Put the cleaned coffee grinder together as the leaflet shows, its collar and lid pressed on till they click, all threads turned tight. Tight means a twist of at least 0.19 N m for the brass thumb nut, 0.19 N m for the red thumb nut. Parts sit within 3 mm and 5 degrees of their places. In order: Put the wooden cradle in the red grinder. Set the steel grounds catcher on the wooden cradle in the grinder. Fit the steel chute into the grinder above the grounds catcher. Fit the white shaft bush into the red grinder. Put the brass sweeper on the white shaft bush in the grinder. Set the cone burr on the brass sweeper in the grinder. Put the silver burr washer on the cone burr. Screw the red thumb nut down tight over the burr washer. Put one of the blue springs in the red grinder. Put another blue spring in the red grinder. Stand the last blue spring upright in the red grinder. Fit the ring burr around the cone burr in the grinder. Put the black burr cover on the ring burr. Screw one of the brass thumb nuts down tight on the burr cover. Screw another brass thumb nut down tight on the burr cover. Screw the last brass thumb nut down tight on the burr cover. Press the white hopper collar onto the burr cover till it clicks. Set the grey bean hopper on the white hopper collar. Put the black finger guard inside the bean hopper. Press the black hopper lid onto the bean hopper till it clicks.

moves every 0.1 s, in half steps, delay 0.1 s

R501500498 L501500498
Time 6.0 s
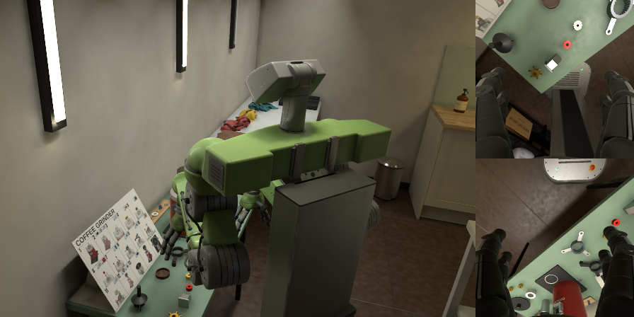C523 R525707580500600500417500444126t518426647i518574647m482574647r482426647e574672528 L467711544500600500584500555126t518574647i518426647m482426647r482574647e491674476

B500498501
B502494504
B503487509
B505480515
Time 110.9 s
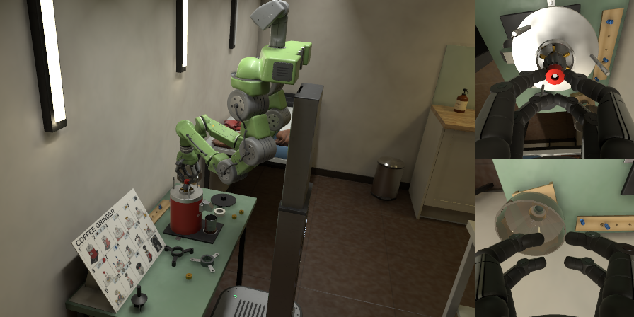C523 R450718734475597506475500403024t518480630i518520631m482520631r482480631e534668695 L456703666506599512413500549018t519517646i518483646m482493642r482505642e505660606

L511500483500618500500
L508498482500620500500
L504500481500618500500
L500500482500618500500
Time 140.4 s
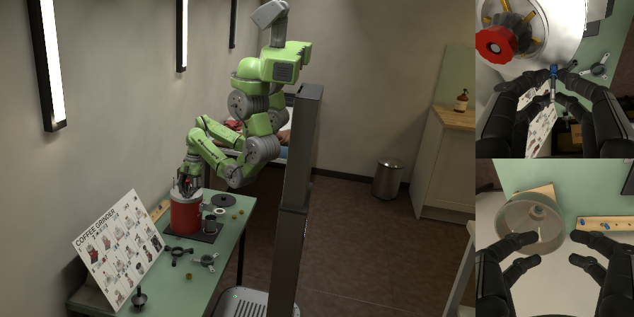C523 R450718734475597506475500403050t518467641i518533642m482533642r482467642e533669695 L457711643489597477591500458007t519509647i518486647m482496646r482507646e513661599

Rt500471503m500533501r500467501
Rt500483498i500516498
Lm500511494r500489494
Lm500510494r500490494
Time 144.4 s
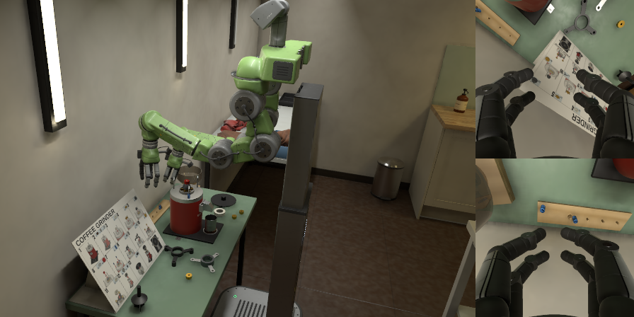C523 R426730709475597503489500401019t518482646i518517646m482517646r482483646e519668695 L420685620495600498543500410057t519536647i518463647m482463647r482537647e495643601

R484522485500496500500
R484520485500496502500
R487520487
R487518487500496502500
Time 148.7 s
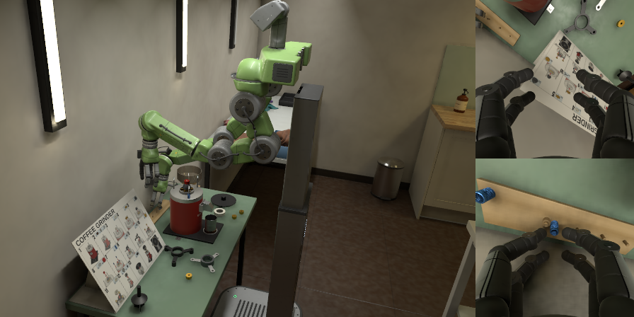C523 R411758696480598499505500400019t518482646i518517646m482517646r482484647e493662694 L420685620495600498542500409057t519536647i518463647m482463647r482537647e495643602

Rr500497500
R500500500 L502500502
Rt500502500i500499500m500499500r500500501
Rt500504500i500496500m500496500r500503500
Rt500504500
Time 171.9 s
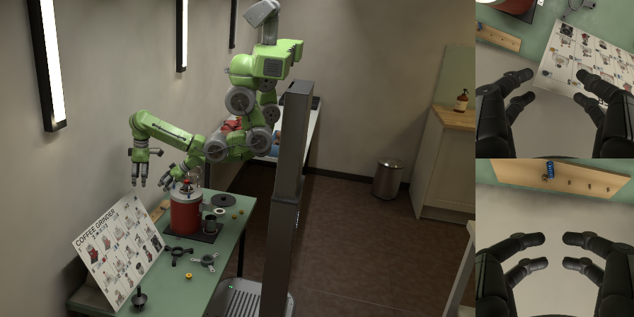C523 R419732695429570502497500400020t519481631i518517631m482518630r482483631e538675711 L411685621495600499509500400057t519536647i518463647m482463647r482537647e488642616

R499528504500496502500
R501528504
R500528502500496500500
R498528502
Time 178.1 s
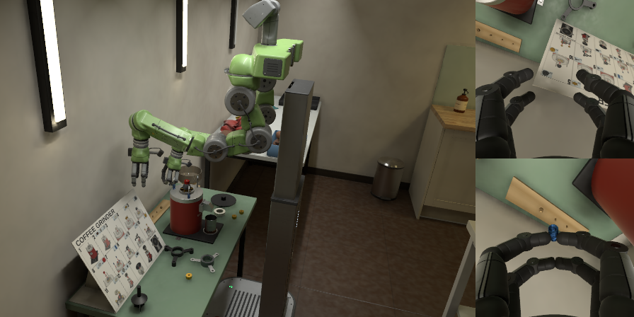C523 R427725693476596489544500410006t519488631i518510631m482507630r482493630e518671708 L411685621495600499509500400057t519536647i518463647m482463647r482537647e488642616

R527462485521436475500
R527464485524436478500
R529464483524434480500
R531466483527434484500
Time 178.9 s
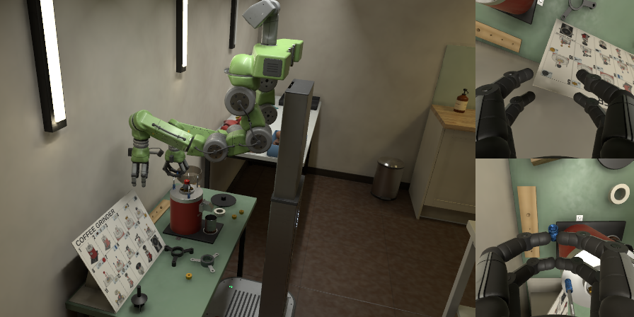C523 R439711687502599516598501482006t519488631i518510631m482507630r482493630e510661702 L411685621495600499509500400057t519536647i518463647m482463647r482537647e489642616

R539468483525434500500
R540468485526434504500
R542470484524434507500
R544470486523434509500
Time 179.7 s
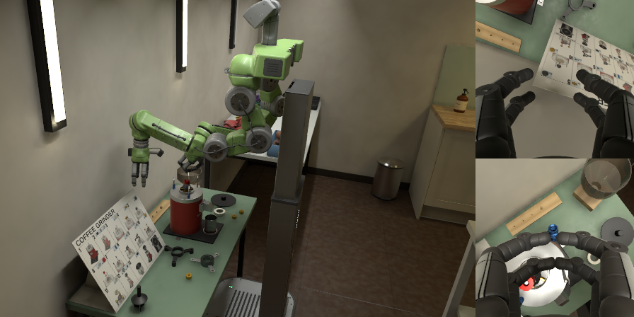C523 R454698680465587535570500571006t519488632i518510631m482507630r482493630e532659709 L411685621495600499509500400057t519536647i518463647m482463647r482537647e488642616

R546492485511434520500
R546500485509434521500e559492595
R543510484505436521500
R542520486503440520500
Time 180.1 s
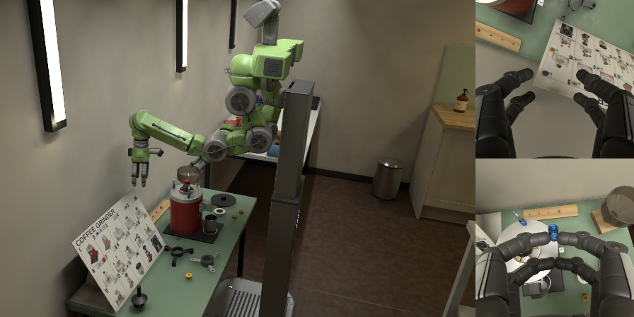C523 R462695677440578519529499596006t519488632i518510631m482507630r482493630e545659726 L411685621495600499509500400057t519536647i518463647m482463647r482537647e488642616

R531532491499456515500
R519538494498474509500
R509528496499488504500
hold
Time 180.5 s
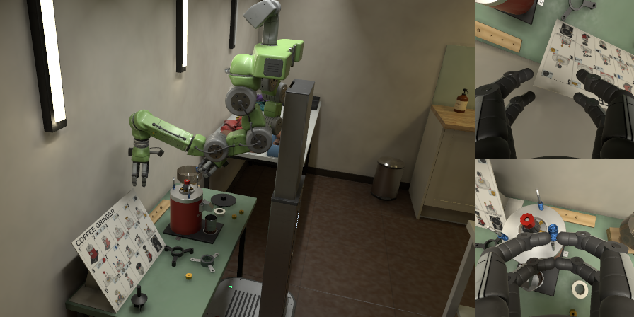C523 R468700674429571499498499600006t519488632i518510631m482507630r482493630e552657741 L411685621495600499509500400057t519536647i518463647m482463647r482537647e488643616

hold
hold
R502502500498498509500
R502504500496498517500
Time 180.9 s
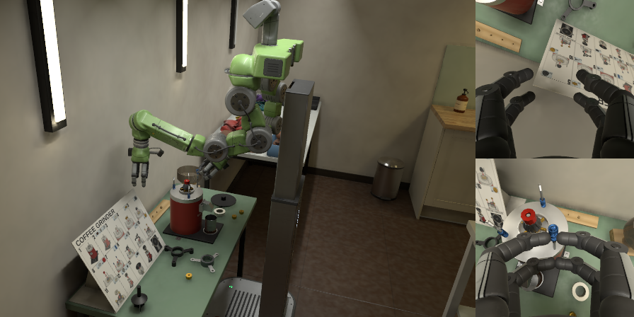C523 R469702674429570497496499600006t519488632i518510631m482507630r482493630e552657742 L411685621495600499509500400057t519536647i518463647m482463647r482537647e488643616

R502506500497498521500
R500506500499498521500
R500506500499498515500
R502504500499500506500
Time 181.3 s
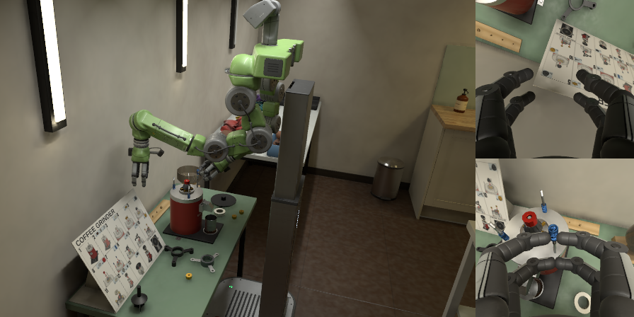C523 R468703674420560495494500600006t519488632i518510631m482507630r482493630e550657746 L411685621495600499509500400057t519536647i518463647m482463647r482537647e488643616

R502508500
R502510500
R502514500
R502514500
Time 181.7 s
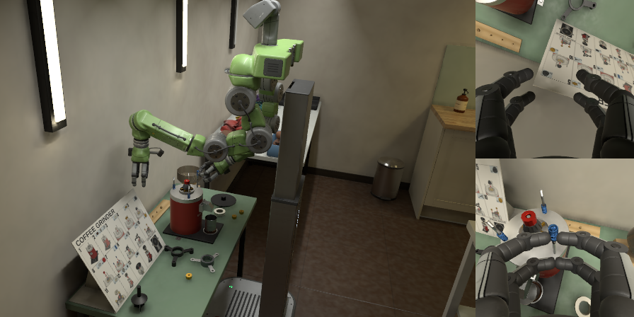C523 R468705674419558495494501600006t519488632i518510631m482507630r482493630e549657747 L411685621495600499509500400057t519536647i518463647m482463647r482537647e488643616

R502514500
R502510500
R502506500
hold
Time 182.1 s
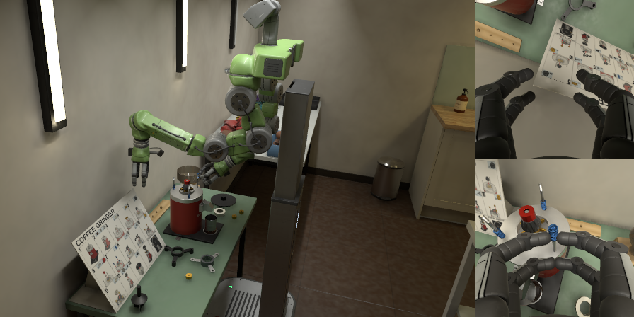C523 R468707674419558495494501600006t519488632i518510631m482507630r482493630e549658746 L411685621495600499509500400057t519536647i518463647m482463647r482537647e488643616

hold
hold
R500508500500494500500
R500516502500488500500
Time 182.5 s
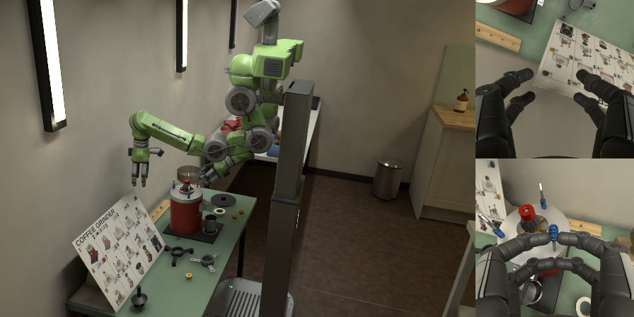C523 R468708673419558495494501600006t519488632i518510631m482507630r482493630e549658746 L411685621495600499509500400057t519536647i518463647m482463647r482537647e488643616

R503526503500486500500
R503530503500486500500
R502532502500488500500
R502530500500492500500
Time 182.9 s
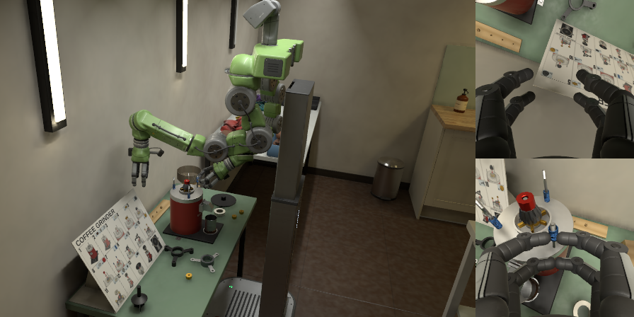C523 R468713674420558487484500599006t519488632i518510631m482507630r482493630e553657747 L411685621495600499509500400057t519536647i518463647m482463647r482537647e488643616

R502524500
R502520500
R500512500e500512500 Le500498500
R502508500
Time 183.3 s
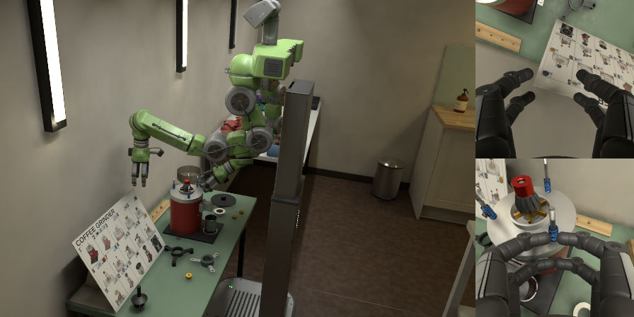C523 R468719674420558485482500598006t519488632i518510631m482507630r482493630e555658747 L411685621495600499509500400057t519536647i518463647m482463647r482537647e488643616

hold
hold
hold
Ri500497499
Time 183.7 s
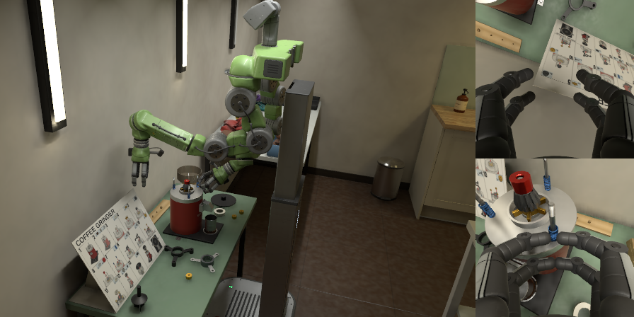C523 R468719674420558485482500598006t519488632i518510631m482507630r482493630e555659747 L411685621495600499509500400057t519536647i518463647m482463647r482537647e488642616

Rt500501500i500499500m500499500r500501500
Rt500499500i500501500m500501500r500499500
Rt500498500m500502500r500498500
Rt500497500i500502500m500502500r500498500
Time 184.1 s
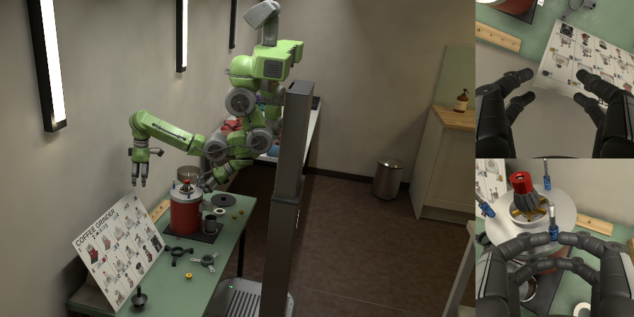C523 R468719674420558485482500598006t519488632i518510631m482507630r482493630e555659747 L411685621495600499509500400057t519536647i518463647m482463647r482537647e488642616

Rt500495499i500506499m500508500r500492500
Rt500497499
hold
Ri500501500m500503501
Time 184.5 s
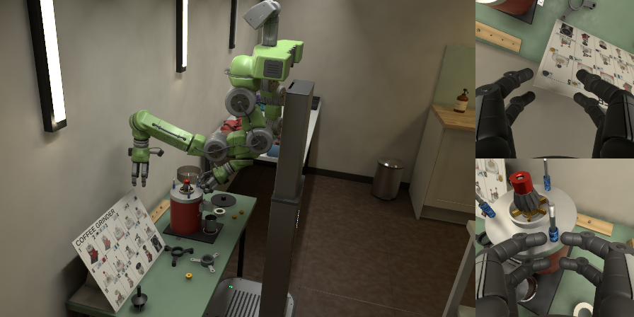C523 R468719674420558485482500598016t519484631i518515630m482514630r482486630e555659747 L411685621495600499509500400057t519536647i518463647m482463647r482537647e488642616

hold
R500496500t500498500i500502500m500503500r500497500
R500474500
R502450500m500502500
R502430500
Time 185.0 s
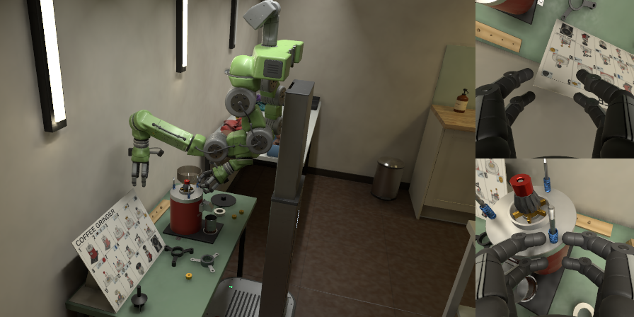C523 R468717674420558485482500598019t519482631i518517630m482517630r482483630e555659747 L411685621495600499509500400057t519536647i518463647m482463647r482537647e488642616

R502420500502500498500
R500434500504502481500
R496456499507502459500
R493466497513502440500e504514394
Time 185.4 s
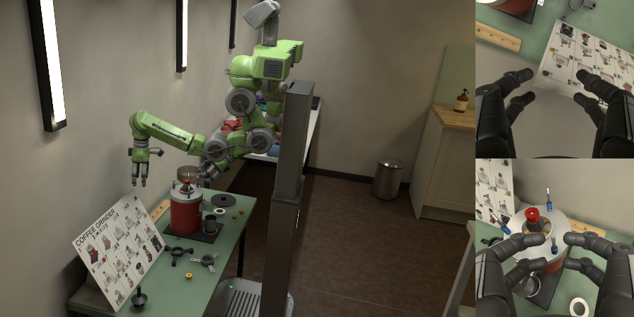C523 R468703674423563486482500598020t519482631i518518630m482518630r482482630e557655747 L411685621495600499509500400057t519536647i518463647m482463647r482537647e488642616

R495468497516500425500e461520367 Le500500500
R494468493516498416500
R492470494514498417500
R493474495511500430500
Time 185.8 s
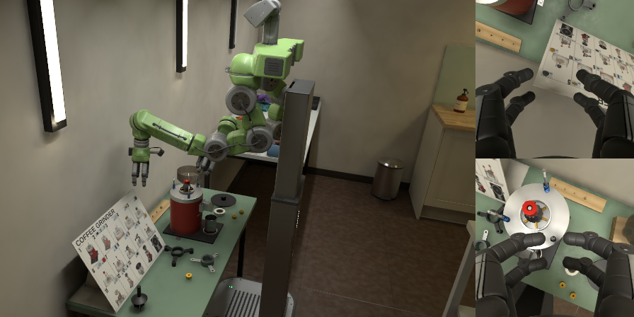C523 R468698674462592494483499598020t519482631i518518630m482518630r482482630e551657724 L411685621495600499509500400057t519536647i518463647m482463647r482537647e488642616

R496478499508500447500
R500488502505500470500
hold
hold
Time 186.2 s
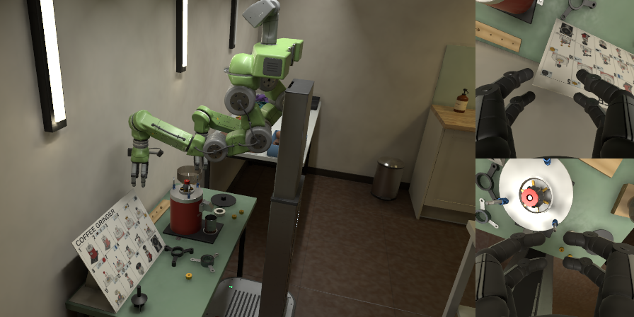C523 R467694674500600499482501598020t519482631i518518630m482518630r482482630e534650710 L410685621495600499509500400057t519536647i518463647m482463647r482537647e488642616

hold
hold
hold
R498500500
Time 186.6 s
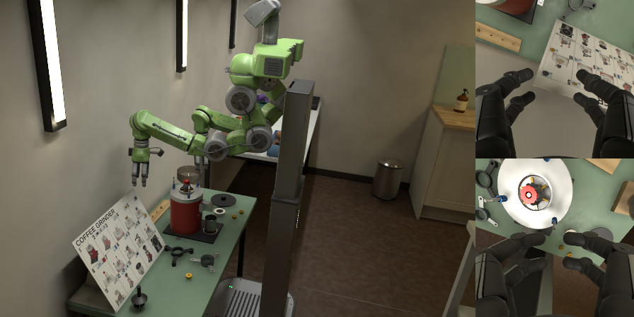C523 R468694674500600500482500598020t519482631i518518630m482518630r482482630e533650710 L411685621495600499509500400057t519536647i518463647m482463647r482537647e488642616

hold
R502500500
hold
hold
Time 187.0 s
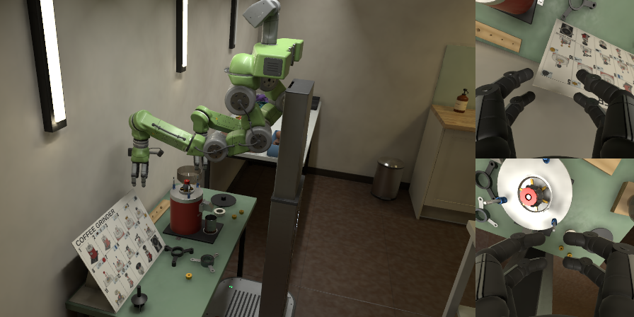C523 R468694674500600500482500598020t519482631i518518630m482518630r482482630e533650710 L411685621495600499509500400057t519536647i518463647m482463647r482537647e488642616

hold
B497500500
B487500500
B473501500
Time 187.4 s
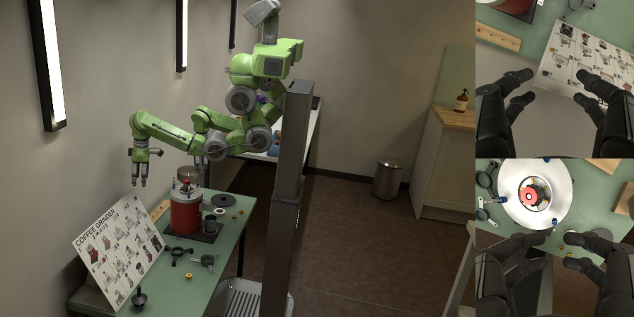C523 R468694674500600500482500598020t519482631i518518630m482518630r482482630e534650710 L411685621495600499509500400057t519536647i518463647m482463647r482537647e489642616

B460502500
B449502500
B441502500
B438502500
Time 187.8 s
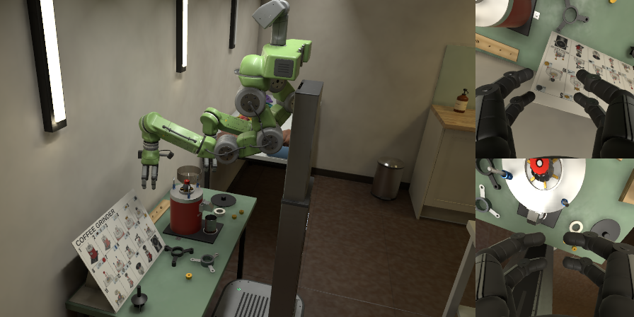C523 R482694670500600499482501598020t519482631i518518630m482518630r482482630e548650706 L425686617495600499509500400057t519536647i518463647m482463647r482537647e504642611

B439503500
B444502501
B452502501
B464501500
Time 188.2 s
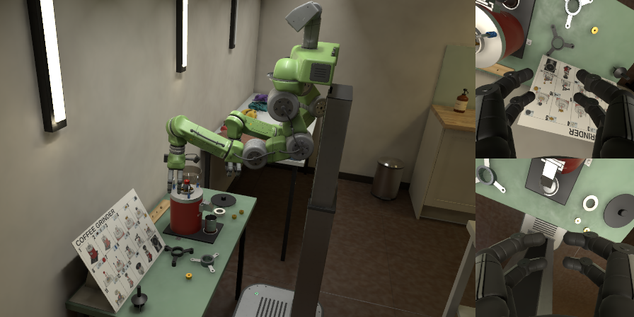C523 R507694662500600500482500598020t519482631i518518630m482518630r482482630e572650698 L451685609494600499509500400057t519536647i518463647m482463647r482537647e527642604

B477501500
hold
hold
hold
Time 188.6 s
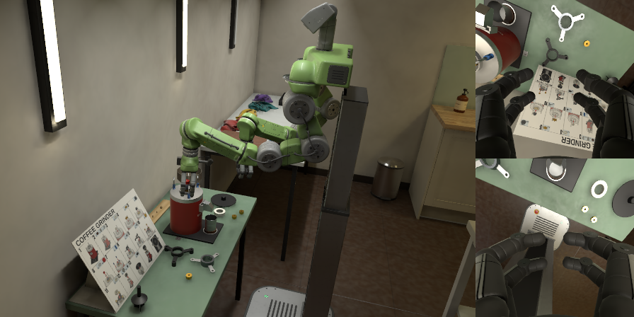C523 R518693658499600500482500598020t519482631i518518630m482518630r482482630e582650695 L461685606494600499509500400057t519536647i518463647m482463647r482537647e537642601

hold
hold
hold
hold
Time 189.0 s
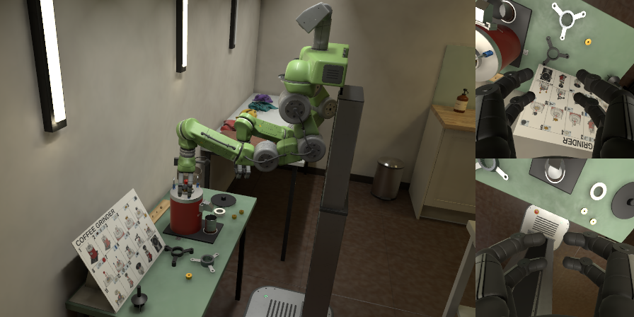C523 R516694659500600500482501598020t519482631i518518630m482518630r482482630e582650695 L459686606495600499509500400057t519536647i518463647m482463647r482537647e537642601

hold
hold
hold
R501500504 L500504500
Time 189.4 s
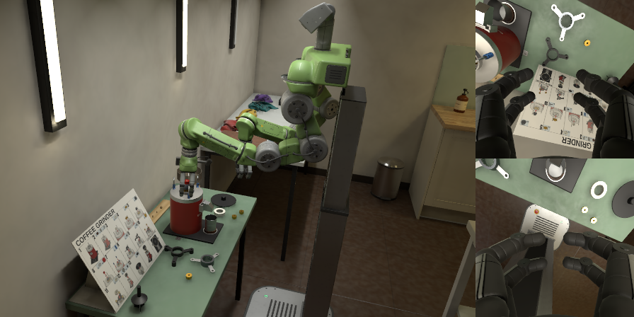C523 R517694659500600500482500598020t519482631i518518630m482518630r482482630e582650695 L460685606495600499509500400057t519536647i518463647m482463647r482537647e537642601

R519500518 L508524498500496498500t500502500i500499500m500499500r500501500
R537498537 L517552494502492498500
R556498557 L524580490502490498500
R563500570 L528600487501488496500m500499500r500501500
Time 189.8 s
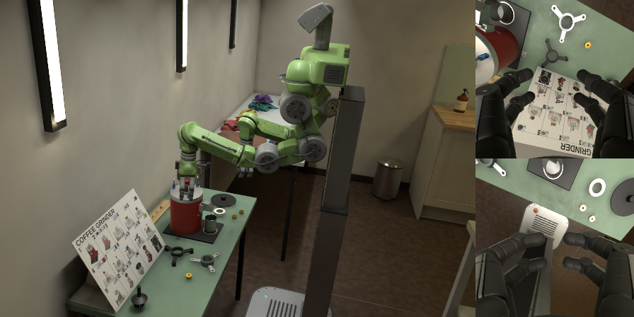C523 R520694663500600499482501598020t519482631i518518630m482518630r482482630e586650697 L461691606496600499512500401059t519537647i518463647m482463647r482537647e538645601

R557500563 L530610487501486496500
R541500546e548502512 L530610487500484498500e518526498
R522500524 L534610486500484498500
L536610488500486500500
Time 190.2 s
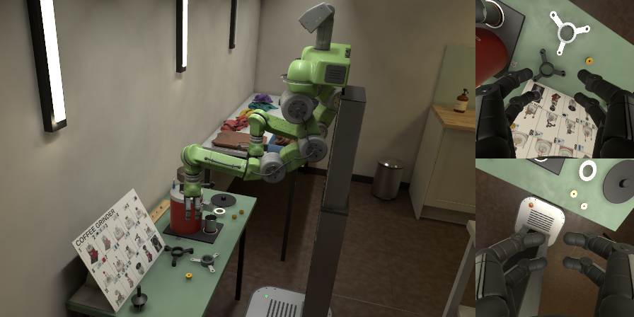C523 R531693675499600499482501598020t519482631i518518630m482518630r482482630e601649702 L467713603500600500522500402059t519538647i518463647m482462647r482538647e543653600

L538612487500486502500
L542608486500486502500
L548604487499484504500
L553596488498484509500
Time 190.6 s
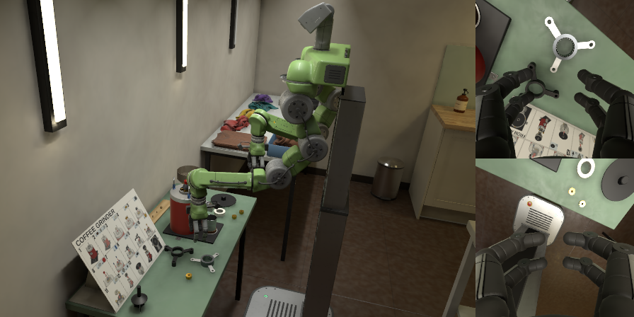C523 R531694676500600499482500598020t519482631i518518630m482518630r482482630e601649703 L474736600501600500532500405059t519538647i518463647m482462647r482538647e550660600

L549578491498488509500
L537554494497492507500
L520528496497494505500
R500500500 L508510498
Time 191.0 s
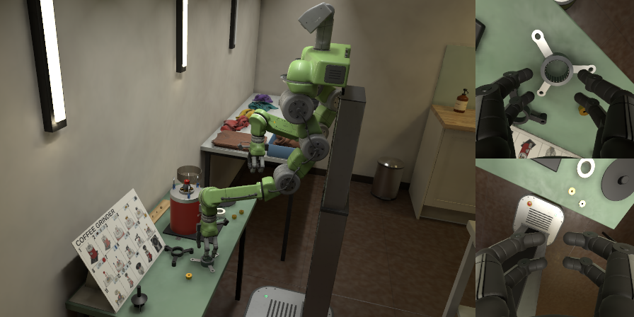C523 R532694676500600500482500598020t519482631i518518630m482518630r482482630e601649703 L483753598497600498540500408059t519538647i518463647m482462647r482538647e558665600

hold
hold
L500518502500502502500
L502536502t500497500i500503500m500503500r500497500
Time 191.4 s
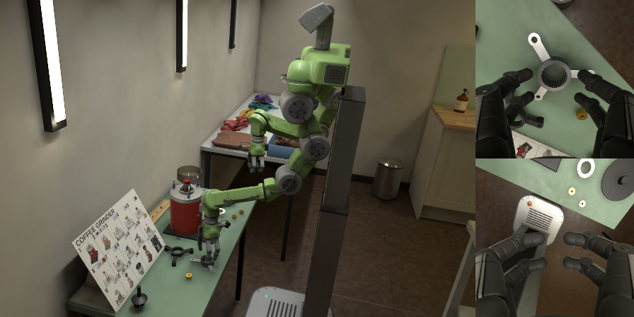C523 R531694676500600500482500598020t519482631i518518630m482518630r482482630e601649703 L484754598496600497541500409059t519538647i518463647m482462647r482538647e559665600

L502542502
L500536500t500492499i500510499m500510499r500490499
L502522500t500499500i500501500m500501500r500499500
L500508500t500493499i500509499m500509499r500492499
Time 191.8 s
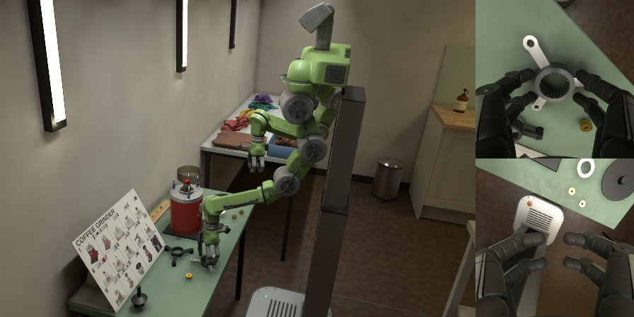C523 R531694676500600500482500598020t519482631i518518630m482518630r482482630e601649702 L484762598495600498541500409052t519534647i518466647m482466647r482534646e557667600

Lt500501500i500498500m500498500r500502500
Lt500497500i500502500m500502500r500498500
L502498500t500497500i500504500m500503500r500497500
Lt500491498i500512498m500512498r500488498
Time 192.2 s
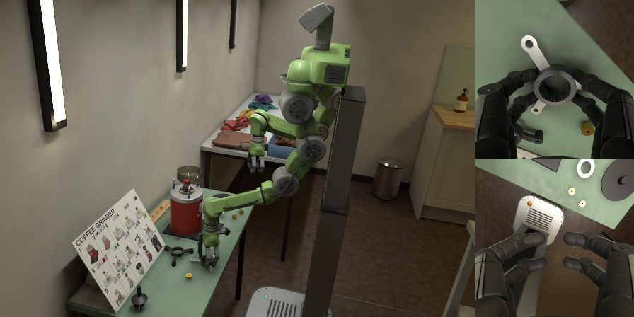C523 R531694676500600500482500598020t519482631i518518630m482518630r482482630e601649702 L484763598495600498540500409047t519532647i518469646m482469646r482532646e557667600

Lt500487496i500519495m500519495r500481495
Lt500486496i500521494m500521494r500480494
hold
Lr500481495
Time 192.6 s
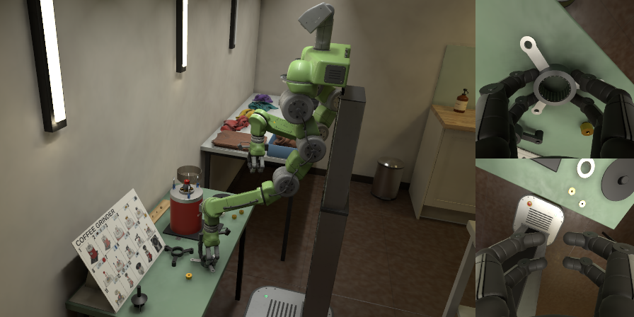C523 R531694676500600500482500598020t519482631i518518630m482518630r482482630e601649703 L485763598495600498540500409041t519529646i518471646m482472646r482529646e557667600

Lm500519494
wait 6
L498472502502500500500
L494444508502500498500
L477418526503502495500
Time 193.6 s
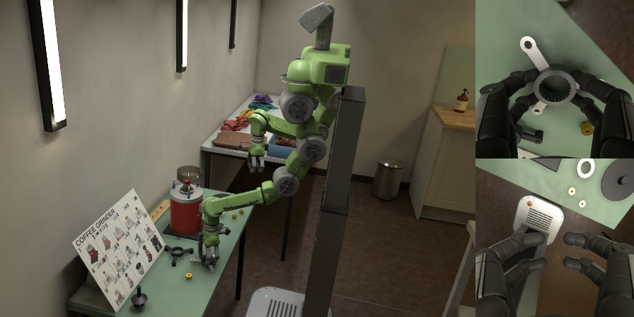C523 R531694676500600500482500598020t519482631i518518630m482518630r482482630e601649703 L484762598495600498541500409041t519529646i518472646m482472646r482529646e558667600

L464402547503502493500
L456390559503504493500
L457386565503504493500
L463382564503504495500
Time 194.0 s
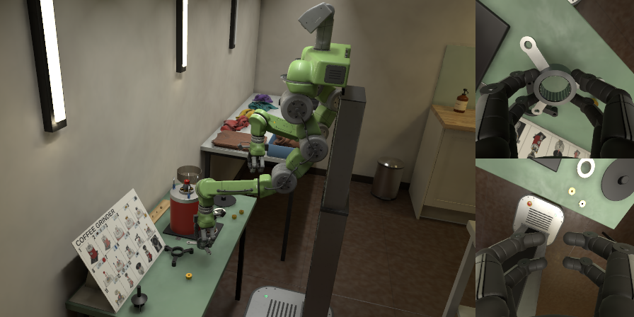C523 R531694676500600500482500598020t519482631i518518630m482518630r482482630e601649702 L478743606499600500539500408041t519529646i518472646m482472646r482529646e554663600

L467378563502504498500
L473378563500506500500
L474380567498508502500
L473384572498508502500
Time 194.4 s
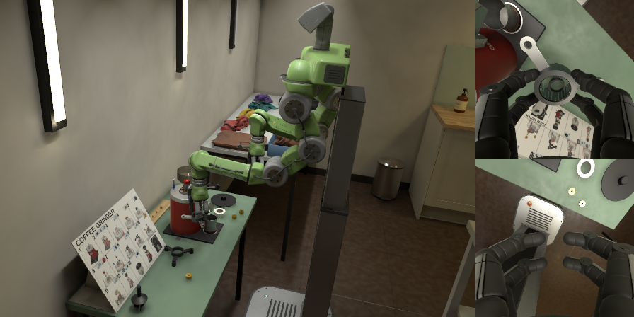C523 R531694676500600500482500598020t519482631i518518630m482518630r482482630e601649702 L471718619500600500536500407041t519529646i518472646m482472646r482529646e547657602

L471390580500508502500
L466404592500508502500
L460424603499508504500
L454456615499510504500
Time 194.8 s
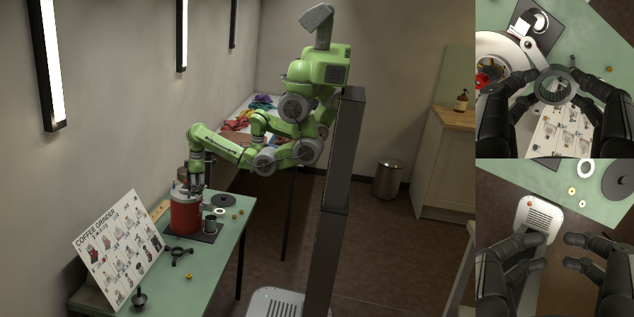C523 R531694676500600500482500598020t519482631i518518630m482518630r482482630e601649703 L465697636498600499531500405041t519529646i518472646m482472646r482529646e536649608

L454486615500510502500
L464512592500508502500
L475524563503506503500
L490520529
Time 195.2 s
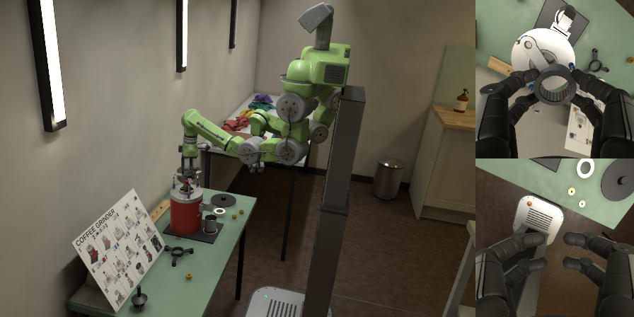C523 R531694676500600500482500598020t519482631i518518630m482518630r482482630e601649703 L455693658496600498525499403041t519529646i518472646m482472646r482529646e523645620

L497506507
hold
hold
hold
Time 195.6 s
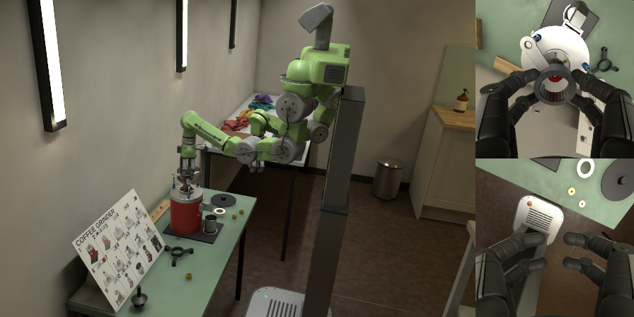C523 R531694676500600500482500598020t519482631i518518630m482518630r482482630e601649703 L454696662495600499523500403041t519529646i518472646m482472646r482529646e521646622

hold
hold
L502498498
L503498497
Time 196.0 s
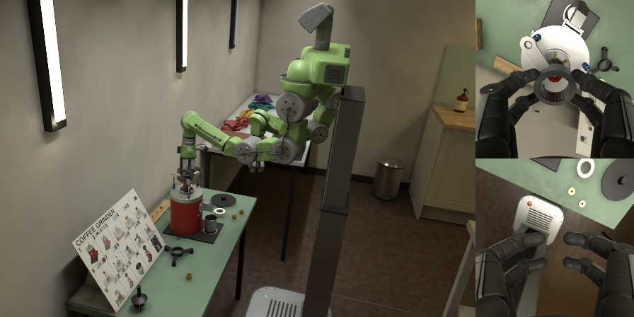C523 R531694676500600500482500598020t519482631i518518630m482518630r482482630e601649703 L454696662495600499523501403041t519529646i518472646m482472646r482529646e521646622

hold
hold
L502498500i501519494m501518495r501481495
hold
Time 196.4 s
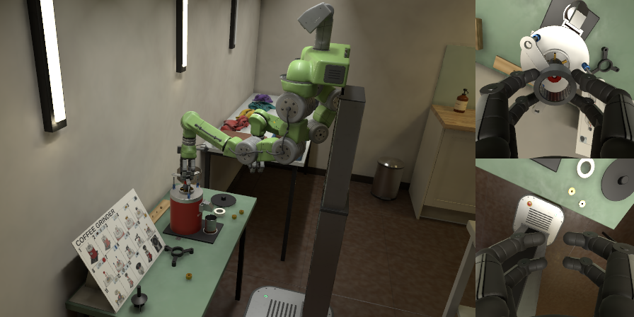C523 R531694676500600500482500598020t519482631i518518630m482518630r482482630e601649703 L454696662495600499523501403041t519529646i518472646m482472646r482529646e522646622

L502500502498500500500
L504506501
L504512501
L502518500i501519494m501518495r501481495
